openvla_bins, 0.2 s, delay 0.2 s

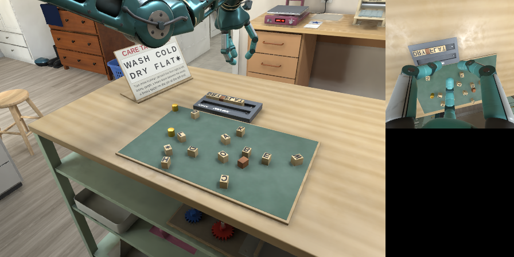R 139 -221 842, 26 78 57, 32 49 -81, 38, tips 0 -27 152, 24 14 152, -23 14 153. Base. Camera 494, -6 -83 -55

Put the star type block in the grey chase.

112 147 122 105 93 52 66 128 128 128 128 128 128 128 128 128 128 128 128
